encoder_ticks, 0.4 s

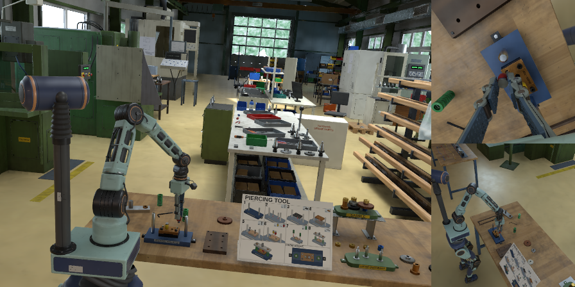R joints -1 26 -38 116 22 45 57, 400 -222 127, 2 -1 -100, -96 29 -2, 19. Torso joints 399. Base. Camera -1326 -420 906, 97 3 -23, 5 -100 8
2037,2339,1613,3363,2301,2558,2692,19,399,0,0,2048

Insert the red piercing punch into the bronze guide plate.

2011,2317,1618,3442,2303,2503,2699,10,399,0,0,2048
